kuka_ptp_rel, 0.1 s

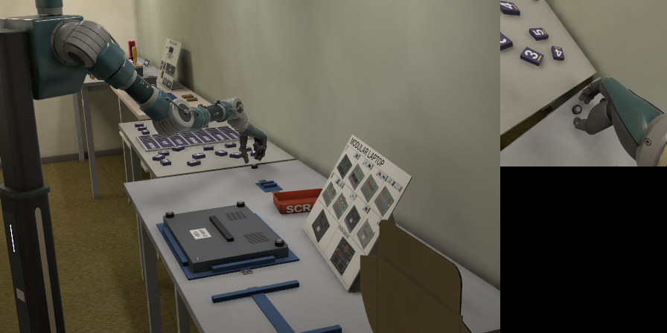R joints 41 8 -29 51 11 -52 23, 711 -112 39, -1 0 -100, 100 -3 -1, 38, tips 15 21 124, 24 73 125, 6 74 126, -10 40 66, -21 39 60. Torso joints 813. Base. Camera -959 -1834 704, 67 69 -28, 71 -70 -4

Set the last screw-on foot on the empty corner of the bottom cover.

PTP_REL {A1 0.15, A2 -0.28, A3 -0.01, A4 -1.47, A5 -0.03, A6 1.21, A7 -0.15}
GRIP(28.9)
SET_thumb({thumb_x 0.0, thumb_y 2.0, thumb_z 0.0})
SET_index({index_x 0.0, index_y -2.0, index_z 0.0})
SET_middle({middle_x 0.0, middle_y -2.0, middle_z 0.0})
